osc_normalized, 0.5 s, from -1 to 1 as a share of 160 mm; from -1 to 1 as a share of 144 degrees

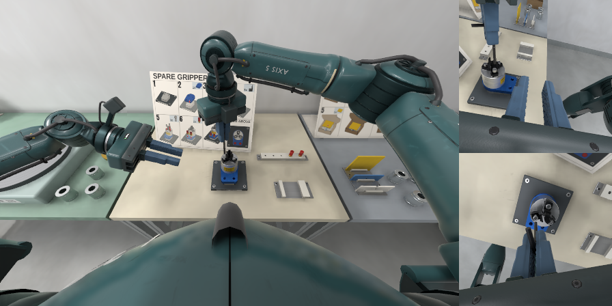R 439 18 1048, -1 0 -100, 51 -86 0, 4. L 350 131 1062, -2 -92 -39, -100 2 0, 20. Base. Head 0 48. Camera 108 0 1345, 67 0 -74, 0 -100 0

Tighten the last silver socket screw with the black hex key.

[0.008, 0.001, -0.115, 0.000, 0.000, -0.014, 1.00, 0.000, 0.000, 0.000, 0.000, 0.000, 0.000, 0.64, 0.000, 0.000, 0.000, 0.000, 0.000]
